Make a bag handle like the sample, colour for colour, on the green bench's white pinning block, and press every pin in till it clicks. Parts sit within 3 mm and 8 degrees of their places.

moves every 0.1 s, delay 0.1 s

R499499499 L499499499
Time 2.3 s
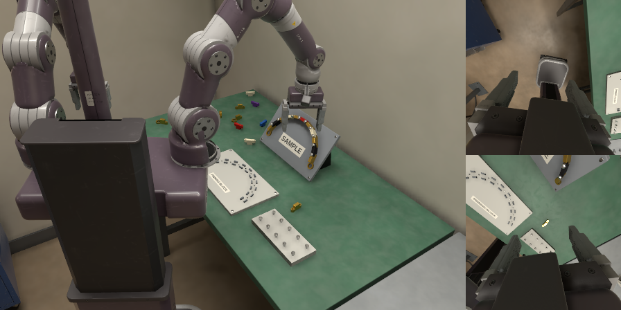C536 R554662507500600501600500503094e511557479 L381671550500600500600500504094e382563501

R499501499 L499502499
R499508499e500509500 L499508499e500509500
R499516499e499517499 L499516498e500517499
R499522499e500522500 L499522498e500522500
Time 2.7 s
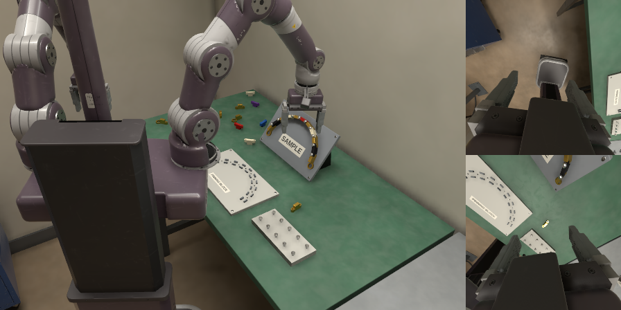C536 R554666507500600500600500503094e511561479 L381675550500600500600500504094e382567502

R500525499e502523501 L499526499e500523503
R499523499e502522501 L499524499e500523502
R499519499e500520500 L499520499e500521500
R499518498e499520499 L499518499e500519499
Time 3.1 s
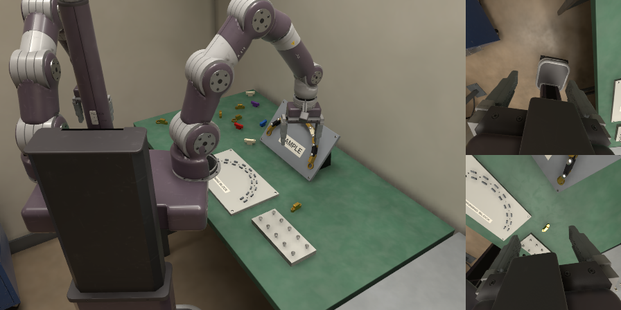C536 R554677507500600500600500503094e512571480 L381685550500600500600500504094e382577502

R499518498e499520499 L499518499e500520499
R499514499e497519498 L499515499e500519497
R499507499e497512498 L500508499e500511497
hold
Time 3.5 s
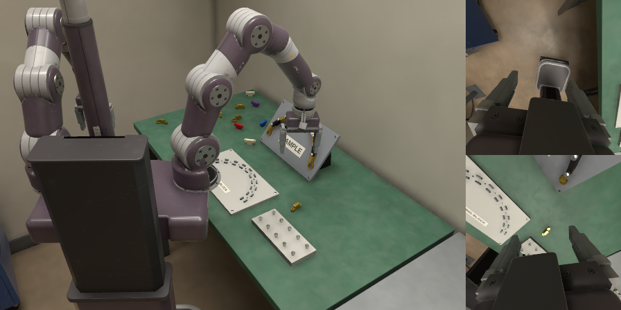C536 R554683507500600500600500503094e510579479 L381692550500600500600500504094e382584501

hold
hold
hold
B500500499
L499499499 B502502494
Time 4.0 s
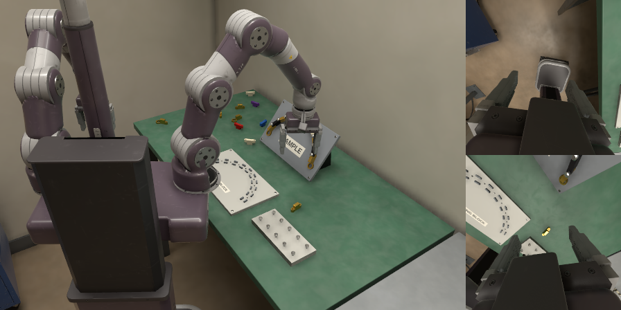C536 R554683507500600500600500503094e511578479 L382692550500600500600500504094e382584501

B505504485
B508506476
B510508467
B513510459
